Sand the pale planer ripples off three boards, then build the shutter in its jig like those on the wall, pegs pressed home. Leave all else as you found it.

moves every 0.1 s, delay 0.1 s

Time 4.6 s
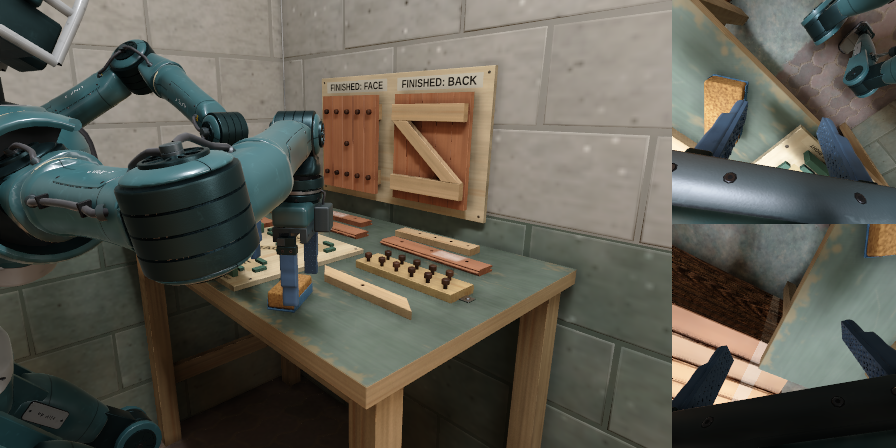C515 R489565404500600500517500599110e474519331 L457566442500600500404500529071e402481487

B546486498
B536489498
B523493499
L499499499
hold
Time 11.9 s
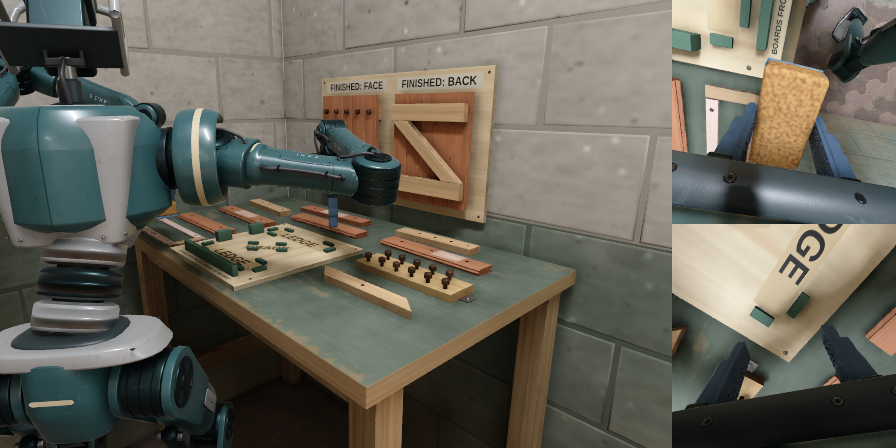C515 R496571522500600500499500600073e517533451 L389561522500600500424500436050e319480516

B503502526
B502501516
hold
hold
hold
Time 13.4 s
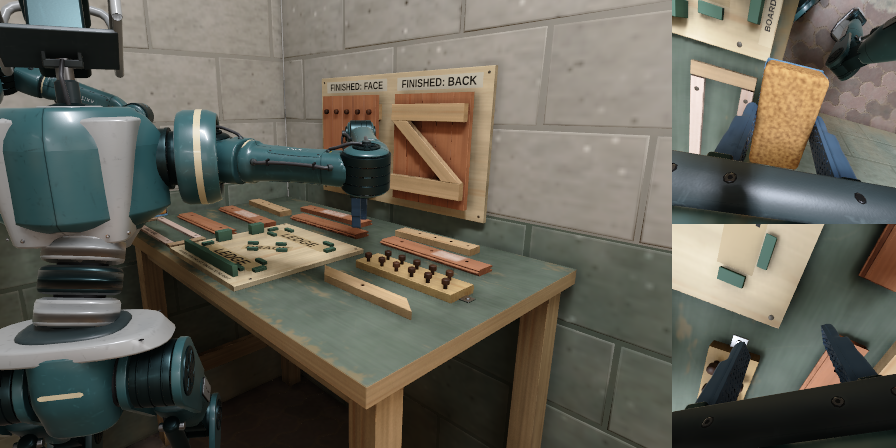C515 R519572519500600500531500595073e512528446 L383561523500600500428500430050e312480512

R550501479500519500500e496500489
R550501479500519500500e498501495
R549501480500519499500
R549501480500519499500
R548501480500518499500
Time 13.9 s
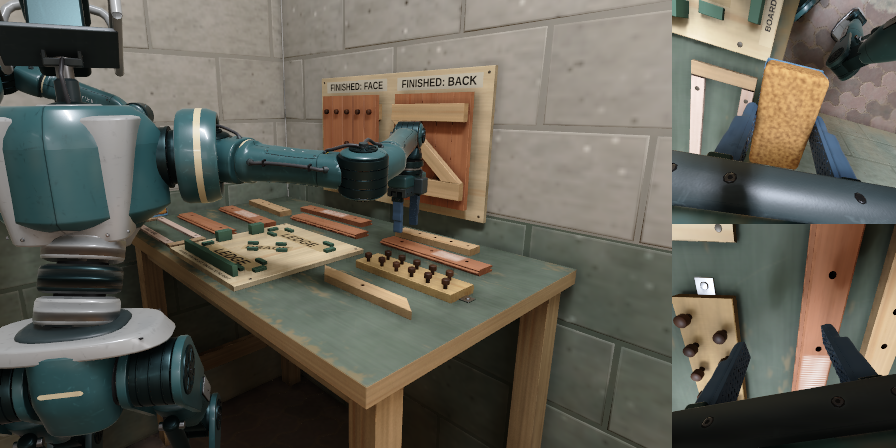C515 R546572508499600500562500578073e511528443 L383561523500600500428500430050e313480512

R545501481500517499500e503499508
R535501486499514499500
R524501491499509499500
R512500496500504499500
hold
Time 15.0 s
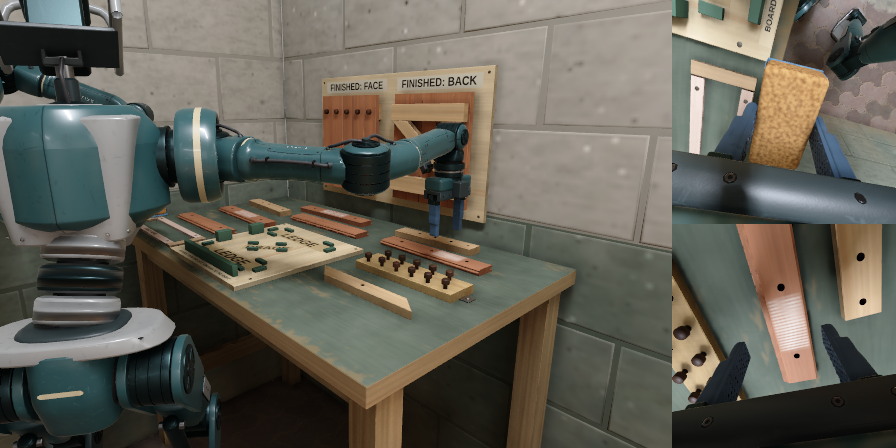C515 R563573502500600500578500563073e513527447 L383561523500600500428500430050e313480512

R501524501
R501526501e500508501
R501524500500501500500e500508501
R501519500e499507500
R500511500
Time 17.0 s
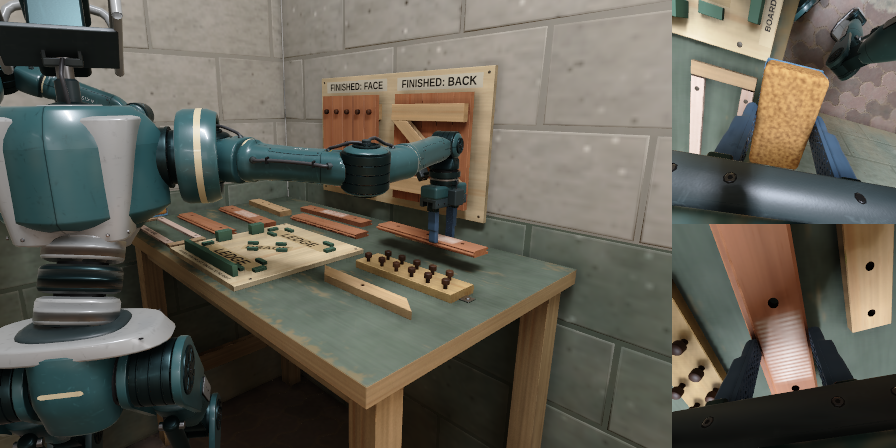C515 R558574504500600500578500562049e512527446 L383561523500600500428500430050e313480512

R453492517e496504490
R450498518500499501500e497504493
R450500518e498496494
R449501518e499491496
R448500518
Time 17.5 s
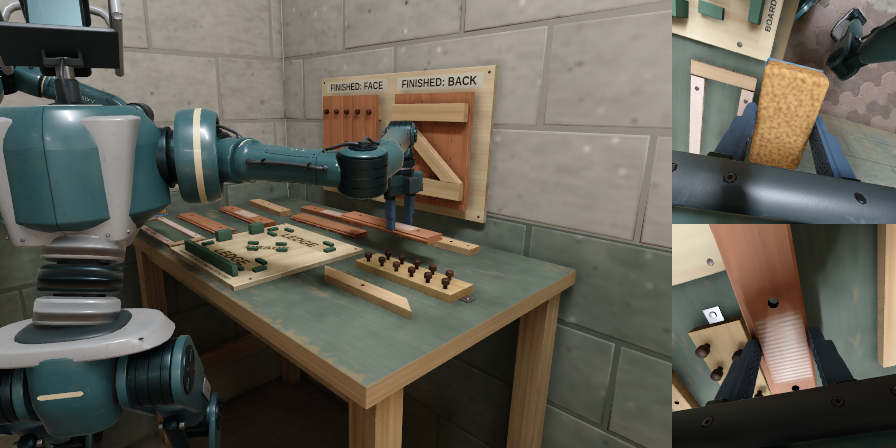C515 R534572512501600499578500563049e511528443 L383561523500600500428500430050e313480512

R449500519
R449501519
R449501519e506500515
R449500518501499501500e506501518
R450499518e506502525
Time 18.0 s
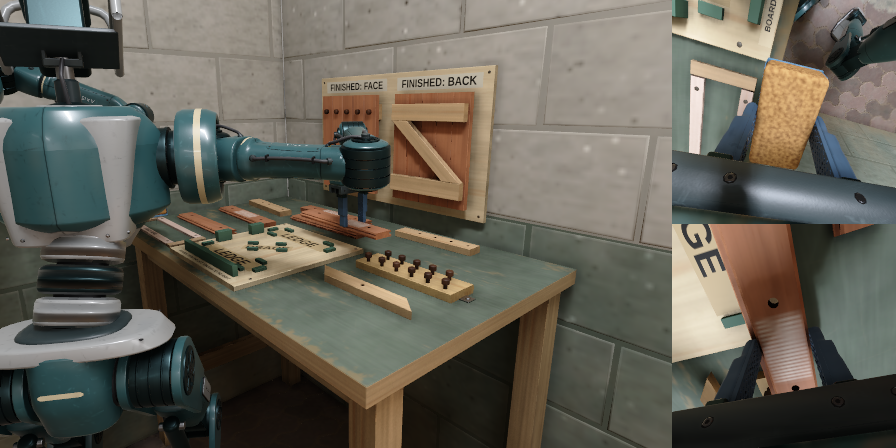C515 R504572522500600500578500563049e513525449 L383561523500600500428500431050e312481512

R449499519e507500531
R450500519
R449501518
R450500518
R449500518
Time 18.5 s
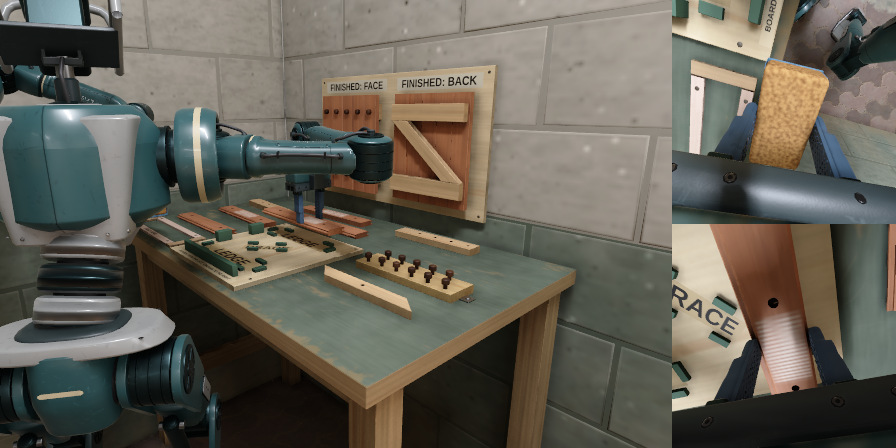C515 R477572532500600500577500563049e516524469 L383561523500600500428500430050e313480512

R449500518
R449500518500499501500
R449499517
R450499517
R449499518
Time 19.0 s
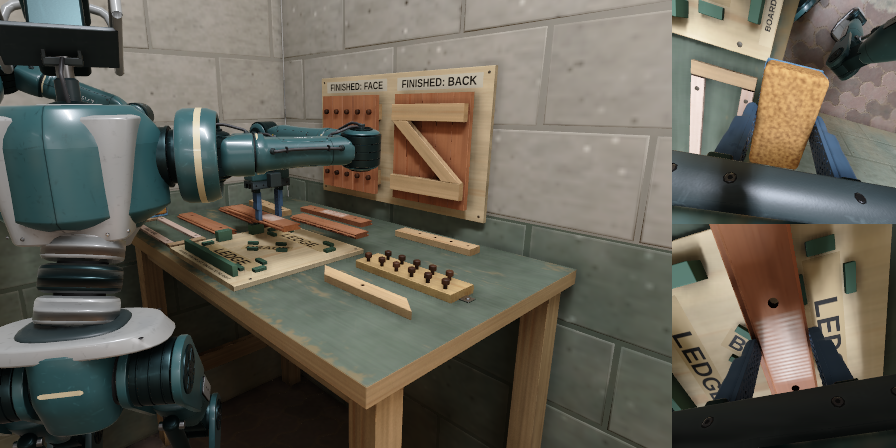C515 R449572541500600500577500564049e511523499 L383561523500600500428500430050e313480512

R450500518
R449500518e469496551 Le500500499
R450500517e465494547
R449499517
R450499517
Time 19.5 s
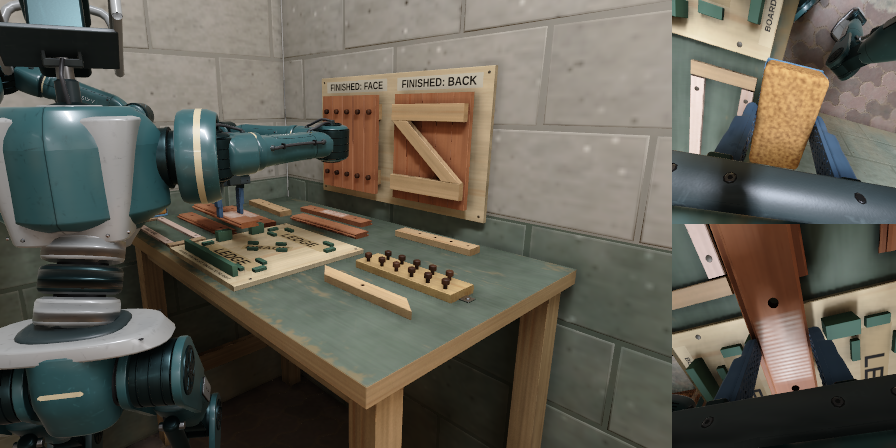C515 R422572550500600499577500564049e492521526 L383561523500600500428500430050e313480512

R450500518
R450500518501499501500
R450500517
R450499517
R449499518500499500500
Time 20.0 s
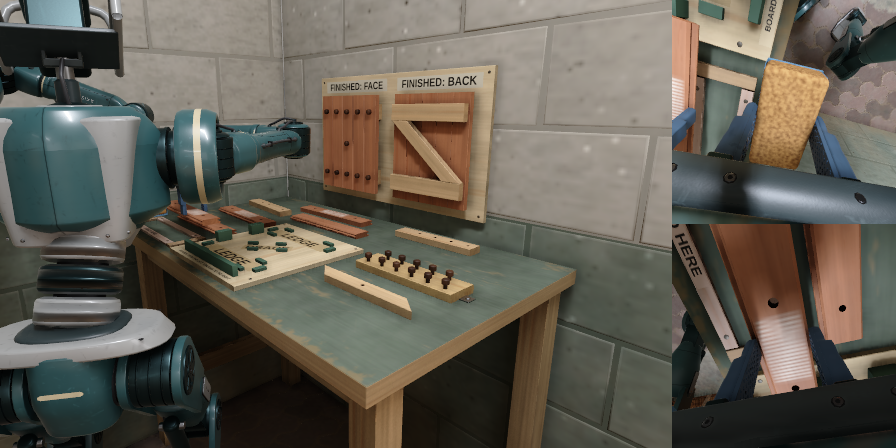C515 R395572559500600500576500564049e467521542 L383561523500600500428500430050e313480512

R455506516
R464519513
R477526508
R490524504
R499517501
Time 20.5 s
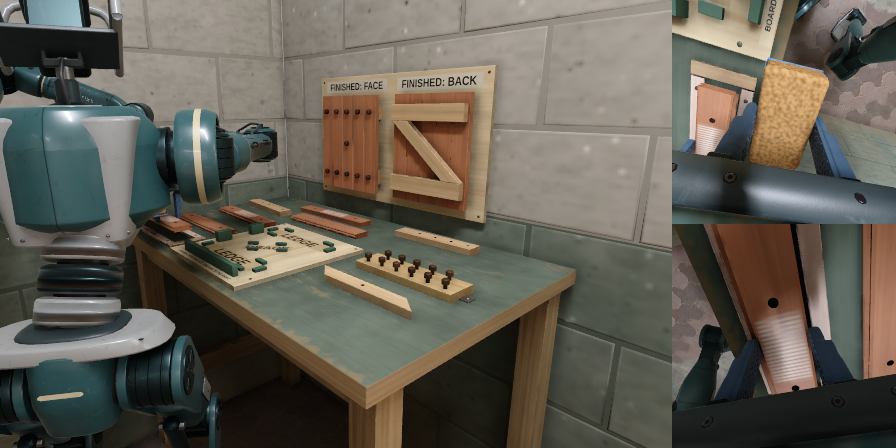C515 R378580565501600499576500565049e451524547 L383561523500600500428500430050e313480512

hold
R501502500
hold
hold
R502504502
R503508505
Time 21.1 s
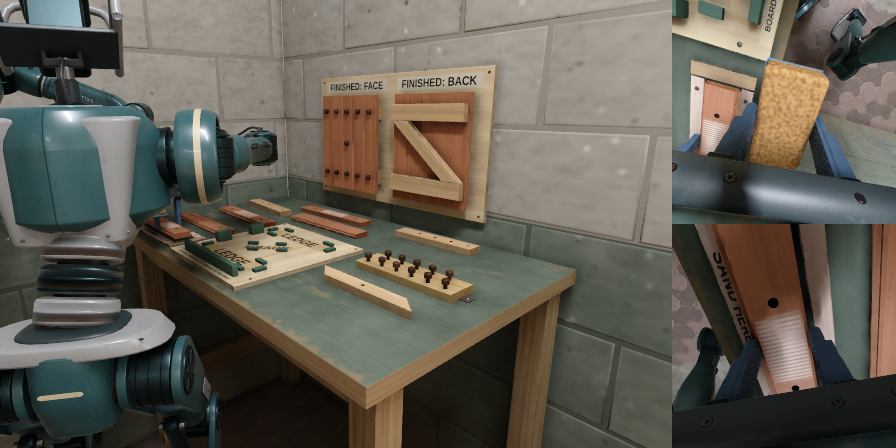C515 R379584565500600500576500565049e451527547 L383561523500600500428500430050e313480512

R502510504
R501508501e500500500
R500505500
hold
hold
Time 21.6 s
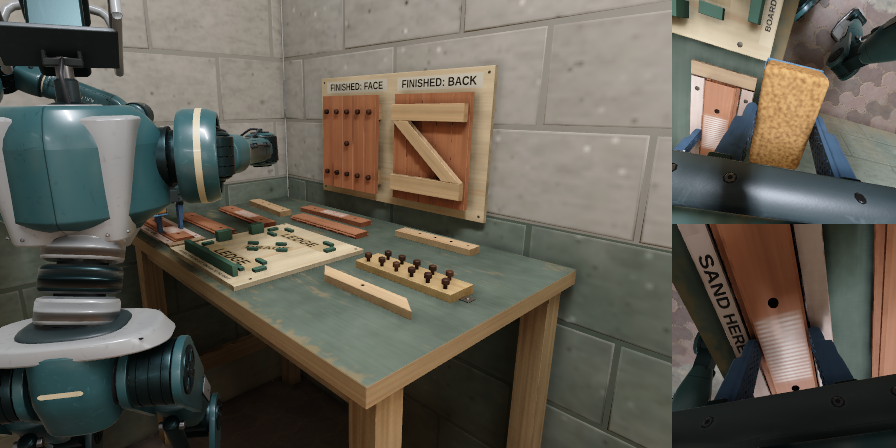C515 R379587566500600500576500565049e451528547 L383561523500600500428500430050e313480512

hold
R500501500500500501523
hold
R500500500
R500497500
R500488500
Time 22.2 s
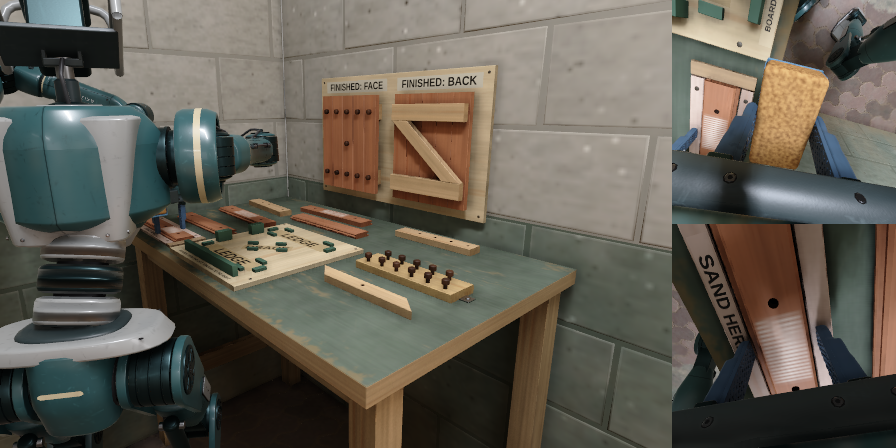C515 R379587566500600500576500565067e451528547 L383561523500600500428500430050e313480512

R500478500 L500500501
R501465501 L498501509
R503456505 L496503518500501500500
R512459517 L493505530
R521470529 L491506540500501500500
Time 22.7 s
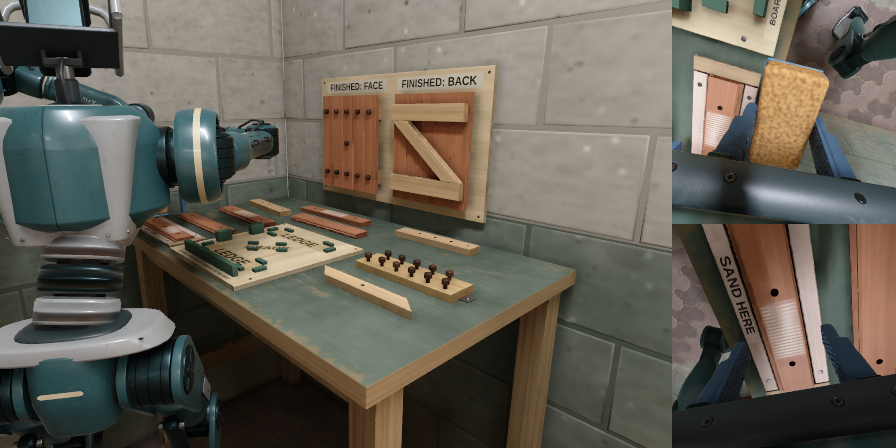C515 R380571568499600500576500565072e452519546 L382562528500600500427500431050e312483513

R528484538 L490507546500501500500
R530495541 L490507548500502500500
R531500542 L490507548
R529501539 L490508548500502500500e508516509
R523501530 L489508547
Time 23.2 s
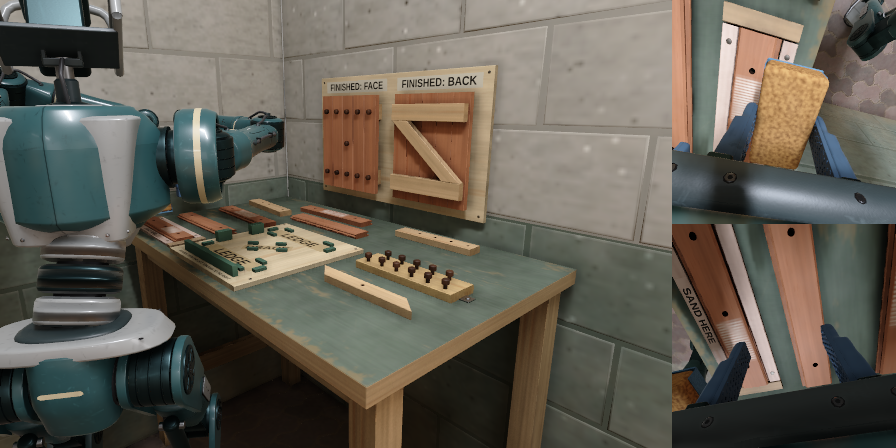C515 R394564587499600499576501565072e455518546 L377565551500600499426500433050e311492518

R516500521 L490510546501502500500
R507500511 L492521535
R502500504 L495532522
L498532511
L500525503
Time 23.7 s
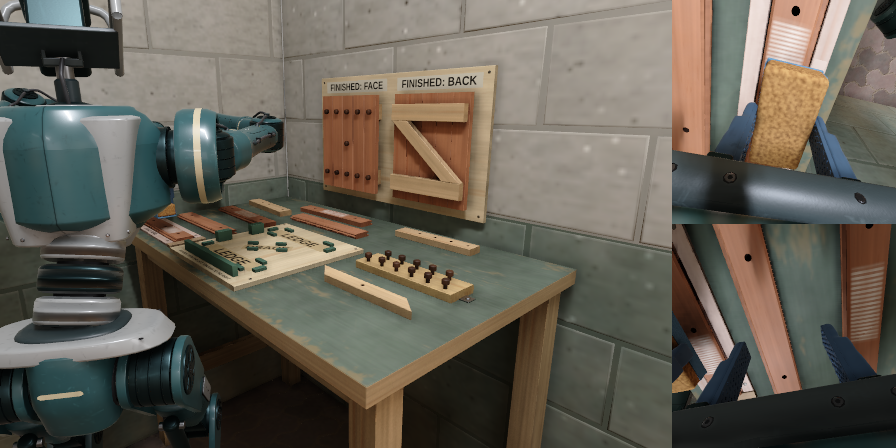C515 R401565597499600500576501565072e455518546 L372577572500600500424500435050e317505524

L501517500
L500511499
L500505500
hold
hold
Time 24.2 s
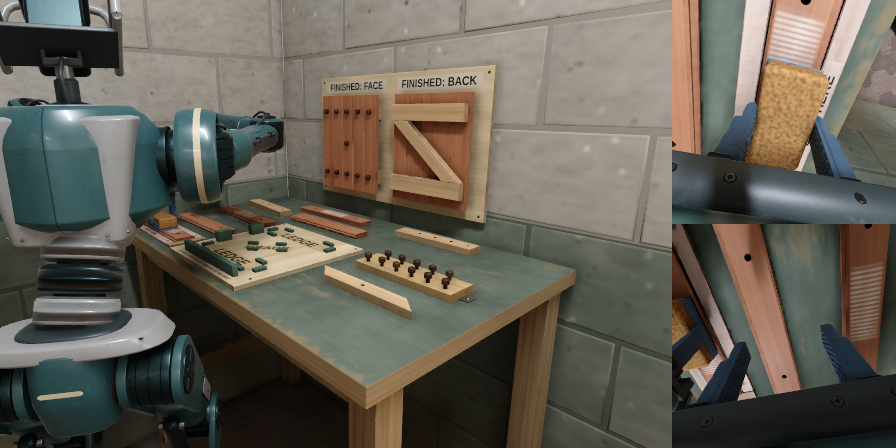C515 R401564596499600500576500565072e455518546 L372583572501600500424501435050e317507524

hold
L507506494
L514508488
L519508483
L517508484
L506508496
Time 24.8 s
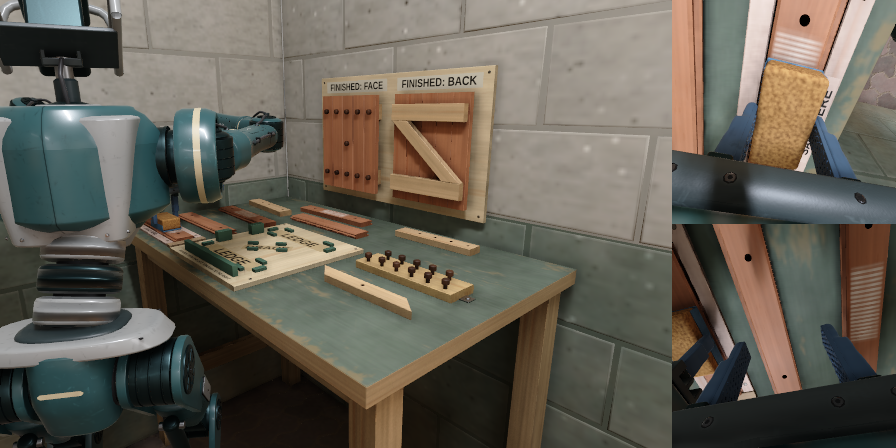C515 R401564596500600500576500565072e455518546 L377583568500600500424501435050e319506524

L494508508
L486508517
L484508517
L494508505
L506508491e504499501
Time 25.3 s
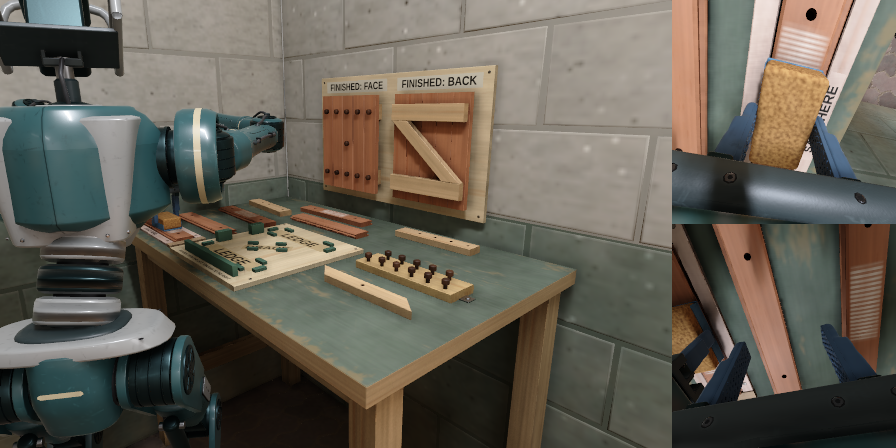C515 R401564596499600500576500565072e455518546 L374583573500600501424501435050e319508524

L514508482e505494499
R500500500 L516508480e506497500
L505508493
L493508507
L485508516
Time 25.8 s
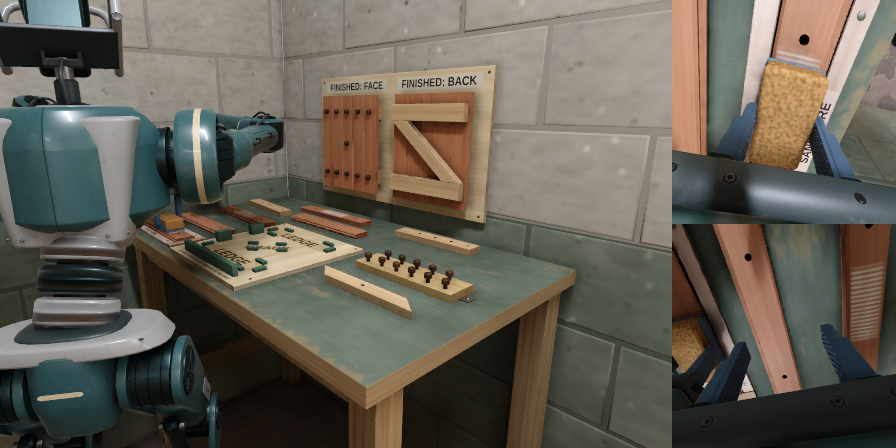C515 R401564596499600500576500565072e455518546 L378583568500600501424501435051e320506524

L484508517
L494508504
L506508490
L514508481
L515508480
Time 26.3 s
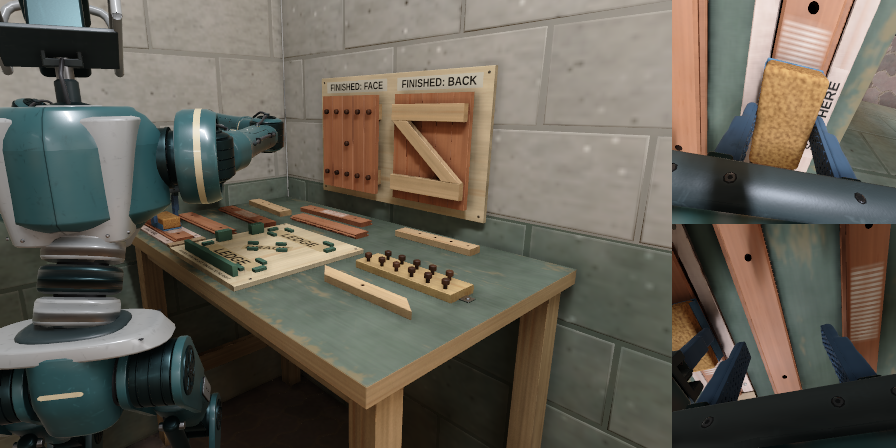C515 R401565596500600500576500565072e455518546 L375583571500600501424501435050e319506524

L505508493
L493508508
L485508517
L484508517499500500500
L494508504
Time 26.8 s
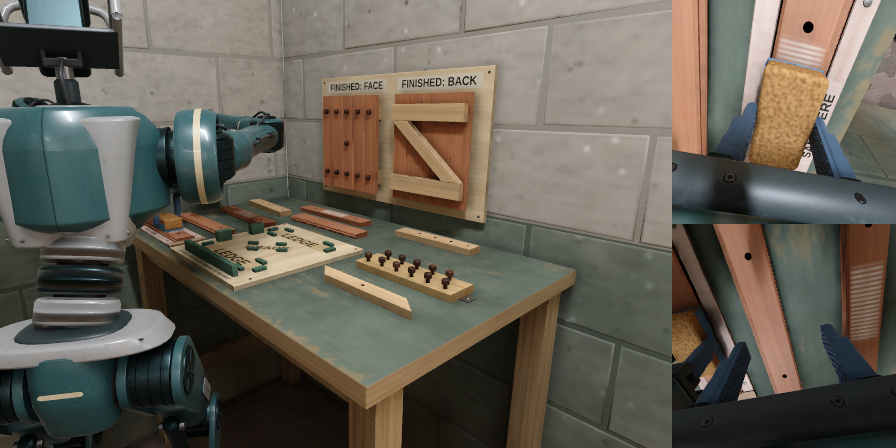C515 R401564596499600500576500565072e455518546 L375583572500600501424501435050e319508524

L506508490
L514508481
L516508480
L505508493
L493508507
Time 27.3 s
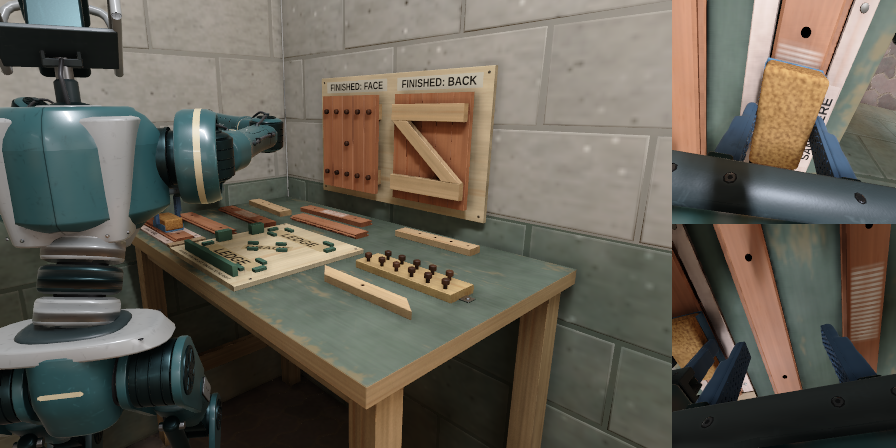C515 R401564596500600500576500565072e455518546 L378583568500600501424501435050e320506524

L485508516
L484508517
L494508504e501502501
L506508490
L514508481
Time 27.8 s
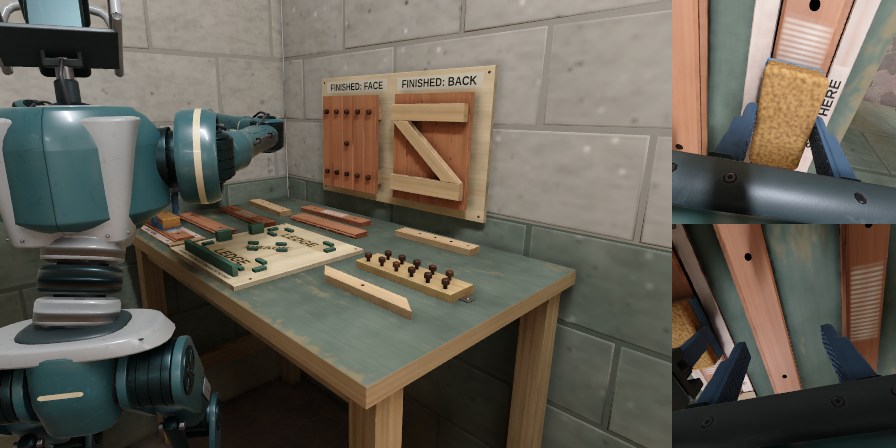C515 R401565596500600500576500565072e455518546 L374583573500600501424501435051e319507524

L516508479
L505508493
L493508507
L485508516
L484507517
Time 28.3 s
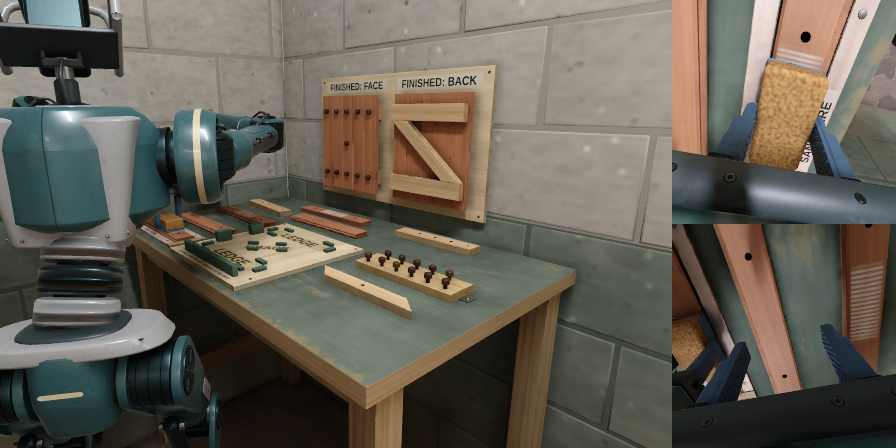C515 R401564596499600500576500565072e455518546 L377583569500600501424501435051e320506524

L494507504
L506507490
L514507481
L515507481
L504507493
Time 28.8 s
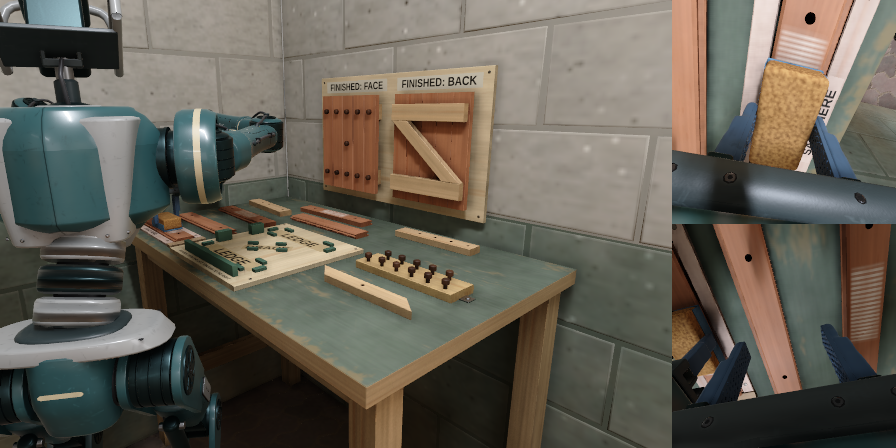C515 R401564596500600500576500565072e455518546 L377583569500600501424501435050e320506524

L493507507
L485507516
L484507517
L494507504
L506507490
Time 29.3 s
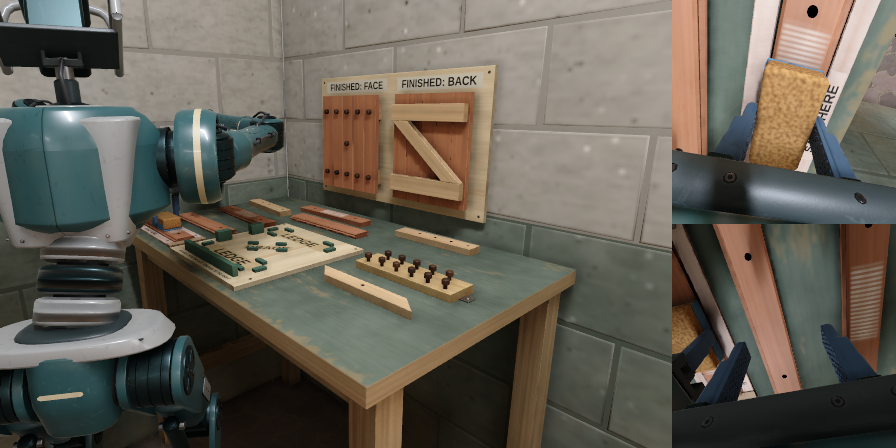C515 R401564596499600500576500565072e455518546 L374583573500600501424501435050e319508524

L514507481
L516507480
L505507493
L493507507e501502501
L485507517
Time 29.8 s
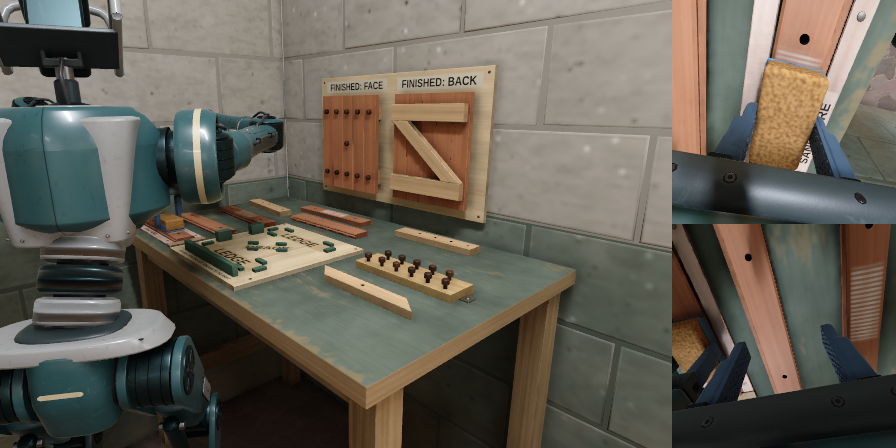C515 R401564596499600500576500565072e455518546 L378583568500600501424501435050e320507524

L484507517
L495507503
L506507490
L514507481
L515507480
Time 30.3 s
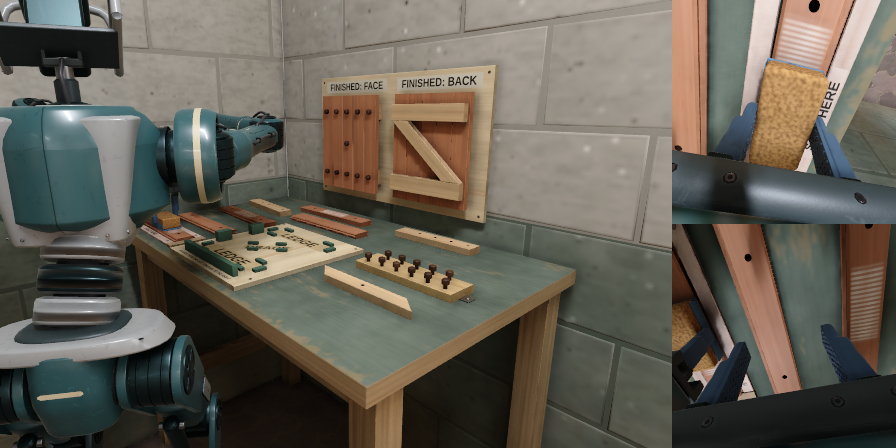C515 R401565596500600500576500565072e455518546 L375583571500600501424501435050e320506524

L504507493
L493507507
L485507517
L484507517
L494507504
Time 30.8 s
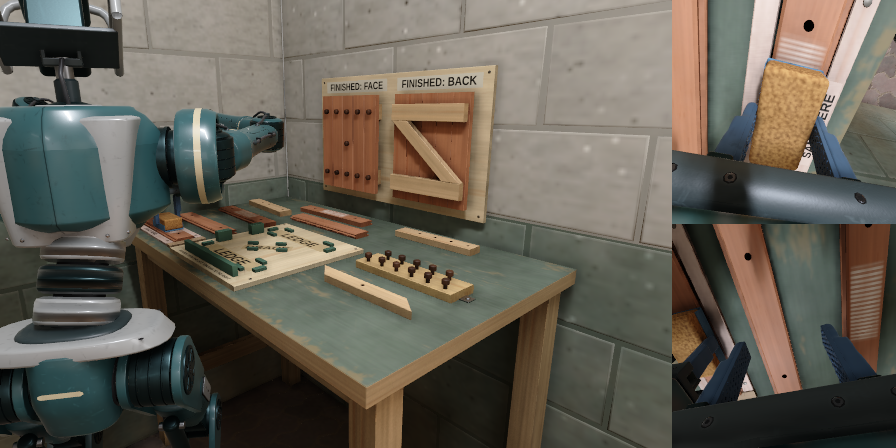C515 R401564596499600500576500565072e455518546 L375583572500600501424501435050e319507524

L506507490
L514507481
L515507481
L505507494
L493507507
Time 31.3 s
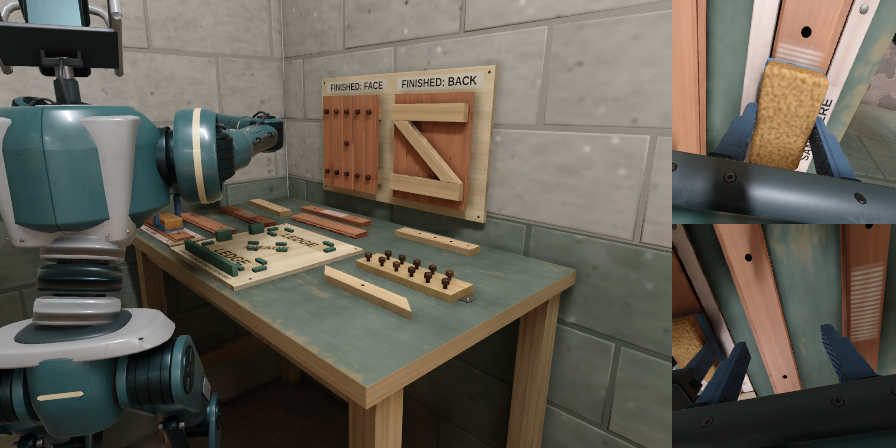C515 R401564596500600500576500565072e455518546 L378583568500600501424501435050e320506524

L485507516
L483507518
L488507512
hold
hold
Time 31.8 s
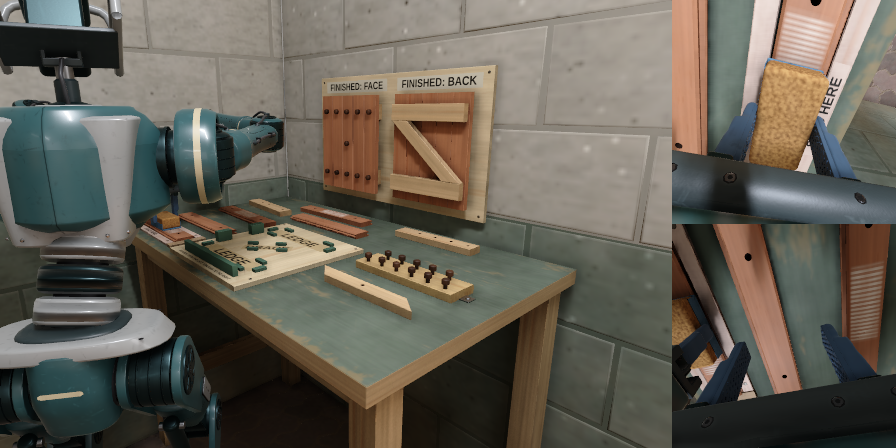C515 R401564596499600500576500565072e455518546 L373583574500600501424501435050e319508525

hold
L504508493
L510508485
L516508479
L516508481
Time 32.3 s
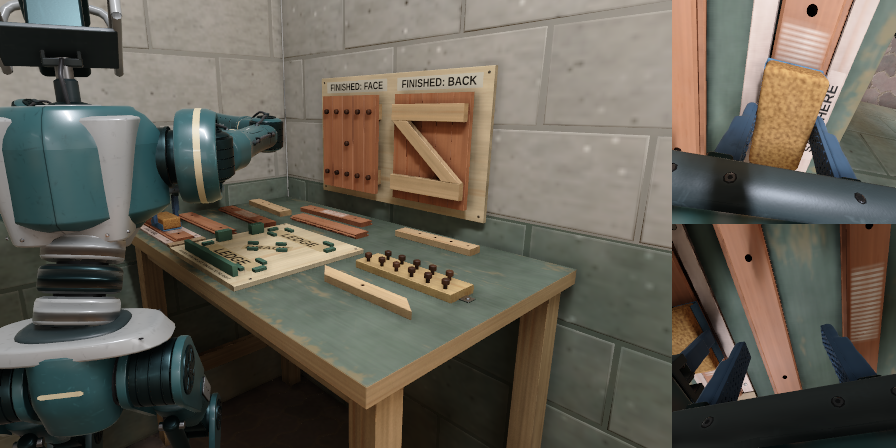C515 R401564596500600500576500565072e455518546 L376583570500600501424501435050e319507524

L505508493
L493508507
L485508516e499507502
L484508517e499505501
L495508504
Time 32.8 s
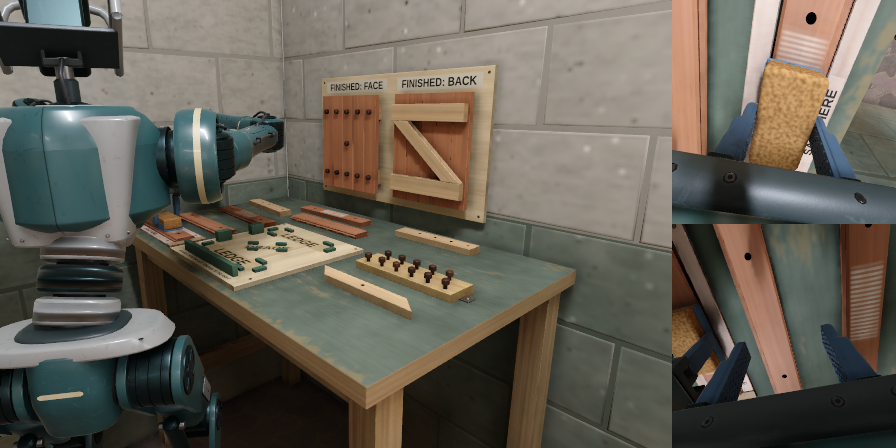C515 R401564596499600500576500565072e455518546 L374583573500600501424501435050e319507524

L506508490
L513508481
L515508480
L505508493
L493508507
